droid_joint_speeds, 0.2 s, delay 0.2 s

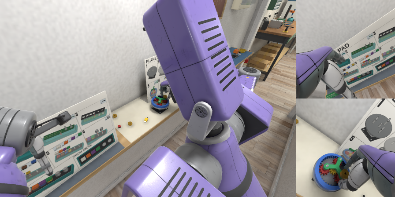R joints 136 92 -112 127 61 -62 48, 439 -363 978, -1 -1 -100, 99 -11 -1, 18, tips 14 24 124, 15 70 126, 7 43 72, -10 40 64. L joints 37 101 23 129 96 -81 43, 391 308 1173, 0 0 -100, -100 0 0, 96, tips 15 12 123, 21 -106 124, 4 -106 125, -13 -107 122. Torso joints 426. Base. Camera 33 302 1544, 50 -62 -61, -76 -65 3

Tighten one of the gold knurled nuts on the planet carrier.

[-0.12, -0.18, 0.08, -0.70, 1.68, -0.01, -2.75, 0.81, 0.000, 0.000, 0.000, 0.000, 0.000, 0.000, 0.002, 0.004, 0.007, 0.000, 0.000, 0.000, 0.00, 0.00, 0.00, 0.00, 0.00, 0.00, 0.00, 0.00, 0.000, 0.000, 0.000, 0.000, 0.000, 0.000, 0.000, 0.000, 0.000, 0.000, 0.000, 0.000, 0.000, 0.000, 0.000, 0.00]
